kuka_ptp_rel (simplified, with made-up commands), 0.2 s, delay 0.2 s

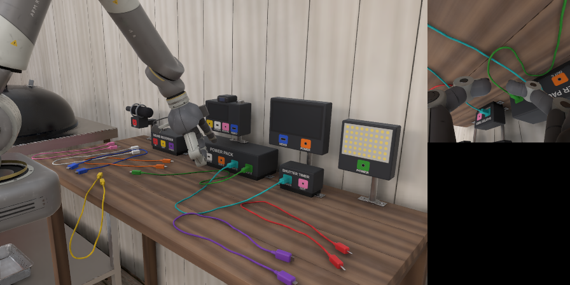R joints 23 18 23 123 -52 34 -14, 571 -81 80, 29 -23 -93, 75 66 7, 20, tips 0 -23 158, 30 125 157, 0 21 160, -30 125 157. Torso joints 718. Base. Camera -116 -783 392, 70 67 -25, 69 -72 0

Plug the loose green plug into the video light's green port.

PTP_REL {A1 -4.63, A2 2.05, A3 -0.83, A4 -3.59, A5 0.18, A6 9.77, A7 13.04}
GRIP(20.8)
